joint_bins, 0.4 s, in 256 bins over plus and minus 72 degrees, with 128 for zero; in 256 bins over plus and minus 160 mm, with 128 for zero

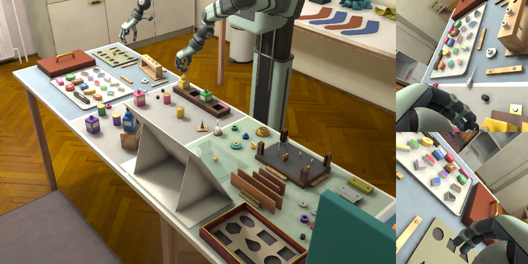R joints 154 54 -30 105 -4 5 -50, 431 -513 113, 0 0 -100, 98 -19 0, 37, tips 13 15 105, 20 64 105, 5 64 105, -9 33 55. L joints 110 6 59 113 44 27 -23, 432 -54 118, 0 2 -100, -82 57 1, 6, tips 12 -30 104, 20 -49 105, 5 -49 105, -9 -36 47. Torso joints 744. Base. Camera 1495 1325 942, -53 -64 -56, -77 64 0

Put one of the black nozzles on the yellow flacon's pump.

128 128 128 128 128 128 128 117 128 128 128 128 128 128 128 128 128 128 128 128 125 128 129 128 130 131 128 0 129 131 129 128 126 128 129 125 129 128 128 128 128 128 128 128
